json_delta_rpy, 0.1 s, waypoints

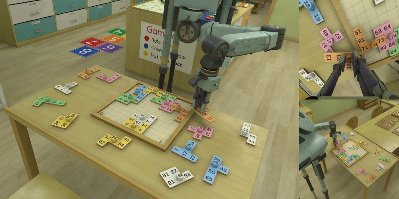R 593 148 72, 0 0 -100, -61 -79 0, 19. Base. Camera 1390 179 603, -79 -24 -56, -34 94 8

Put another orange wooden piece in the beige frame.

{"arm": {"position": {"x": 35.0, "y": -52.9, "z": -0.6}, "rotation": {"roll": 0.0, "pitch": -0.1, "yaw": -24.6}, "grip": 0.09}, "base": {"forward": -0.2, "left": -0.3, "turn_left": 0.0}}
